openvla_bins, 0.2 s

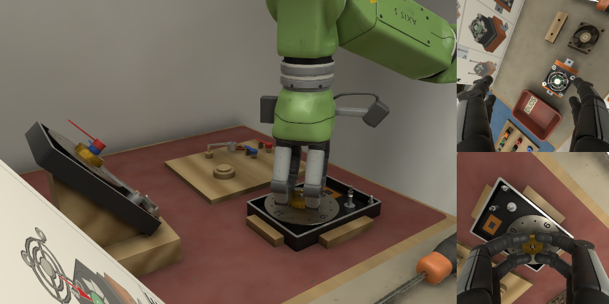R 94 63 496, 3 93 37, -32 36 -87, 6, tips 18 -11 130, 18 11 131, -18 10 131, -18 -10 130. L 312 67 148, -36 92 15, 49 5 87, 126, tips 18 74 147, 18 -74 147, -18 -74 147, -18 74 147. Camera 273, -3 -93 -37

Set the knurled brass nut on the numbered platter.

128 128 127 129 201 157 0 128 128 128 128 128 128 128 128 128 128 128 128 128 128 128 128 128 128 255 128 128 128 128 128 128 128 128 128 128 128 128
